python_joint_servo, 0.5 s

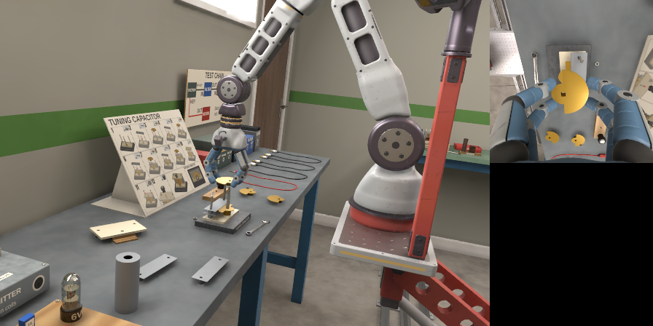R joints 1 22 126 -1 31 -1, 673 -12 129, 1 -1 -100, 100 0 1, 44, tips 19 -30 146, 18 30 146, -18 30 146, -18 -30 146. Torso joints 482. Base. Camera 281 1070 442, 29 -93 -22, -94 -32 9
arm.servo_j([0.024, 0.384, 2.207, -0.012, 0.544, -0.017])
arm.gripper.move(0.044)
arm.move_thumb(0.019, -0.030, 0.146)
arm.move_index(0.018, 0.030, 0.146)
arm.move_middle(-0.018, 0.030, 0.146)
arm.move_ring(-0.018, -0.030, 0.146)
torso.move(0.482)
base.move(0.000, 0.000, 0.000)

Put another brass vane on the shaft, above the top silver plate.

arm.servo_j([0.024, 0.443, 2.208, -0.017, 0.497, -0.003])
arm.gripper.move(0.041)
arm.move_thumb(0.019, -0.029, 0.146)
arm.move_index(0.018, 0.028, 0.146)
arm.move_middle(-0.018, 0.028, 0.146)
arm.move_ring(-0.018, -0.028, 0.146)
